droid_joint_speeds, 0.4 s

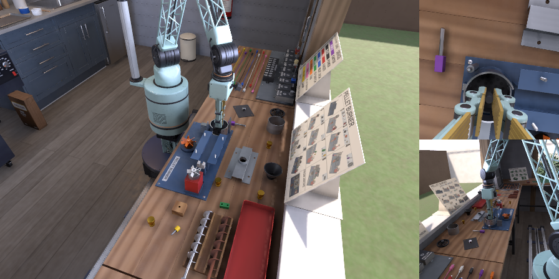R joints 131 23 118 0 38 -42, -382 -470 89, 0 0 -100, -100 0 0, 13. Torso joints 22. Base. Camera -1313 -692 823, 72 21 -66, 30 -95 3

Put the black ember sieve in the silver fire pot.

[0.00, 0.02, 0.00, 0.00, -0.02, -0.02, 0.86, 0.000, 0.000, 0.000, 0.000]
